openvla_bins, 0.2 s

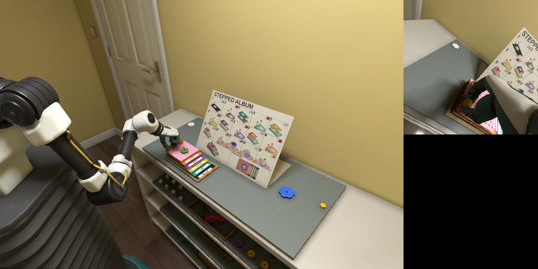R -146 56 1149, 8 82 56, 72 -44 54, 13, tips 14 30 125, 24 59 125, 6 57 125, -10 43 56, -22 42 51. Base. Camera 1558, -8 -83 -56

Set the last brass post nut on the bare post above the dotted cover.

127 128 128 127 135 133 0 128 127 129 128 128 128 128 128 128 128 128 128 128 128 128 128 128 128
